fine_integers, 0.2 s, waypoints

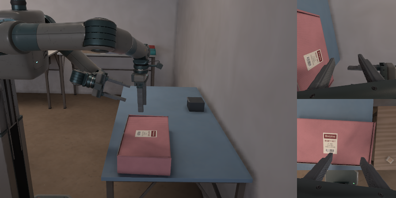R 619 -88 287, 4 0 -100, -15 -99 -1, 81. L 531 39 308, 96 -6 -28, 28 -2 96, 68. Base. Camera 620 -1260 752, 2 94 -34, 100 -1 3
61858,-8839,28681,-31272,2353,-700,8137,53105,3921,30777,14491,13639,10210,6845,0,0,0

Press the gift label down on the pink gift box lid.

62657,-13947,29584,-31264,2641,-751,9437,53099,4811,30784,14398,13544,10286,8245,19,28,2
